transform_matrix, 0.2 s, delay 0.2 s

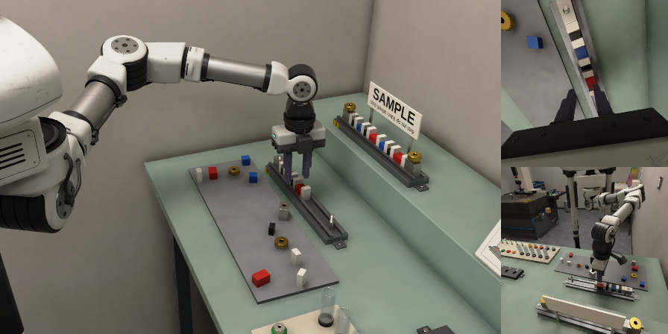R 818 -30 78, 1 -1 -100, 90 -44 2, 32. Base. Camera 5 -752 751, 58 63 -52, 74 -67 1
matrix: 0.438 0.899 0.013 0.818 0.899 -0.438 -0.007 -0.030 0.000 0.015 -1.000 0.078; gripper: 0.032
base: 0.000 0.000 0.000

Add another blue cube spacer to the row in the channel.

matrix: 0.673 0.740 0.012 0.799 0.740 -0.673 -0.003 0.068 0.006 0.011 -1.000 0.079
